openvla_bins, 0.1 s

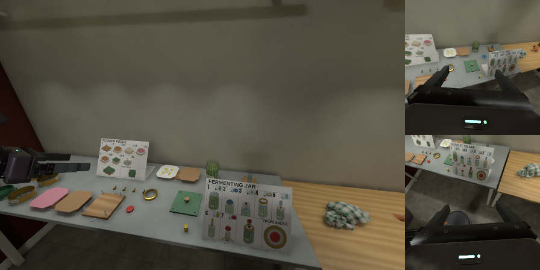R 412 257 122, -24 41 88, 96 -5 28, 110. L -360 75 418, 46 15 87, 86 14 -48, 110. Base. Head 19 24. Camera 1634, 0 -91 -41

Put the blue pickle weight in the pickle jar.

128 128 128 128 128 128 255 128 128 128 128 128 128 255 146 131 130 128 128
